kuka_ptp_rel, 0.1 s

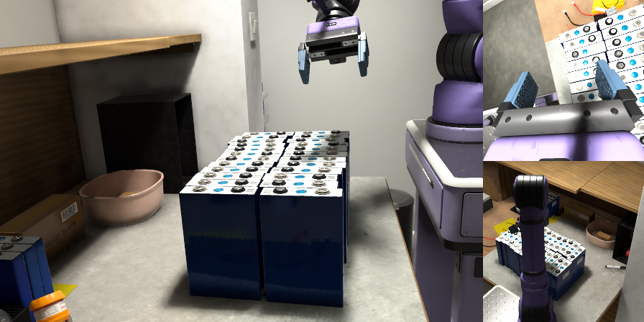R joints -39 9 -3 135 90 37 58, 556 304 369, 3 76 -65, 99 -13 -10, 94. Camera 546 1167 453, 21 -94 -28, -98 -20 -7

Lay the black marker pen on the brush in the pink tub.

PTP_REL {A1 1.02, A2 0.49, A3 -1.02, A4 -0.07, A5 1.28, A6 -2.11, A7 2.22}
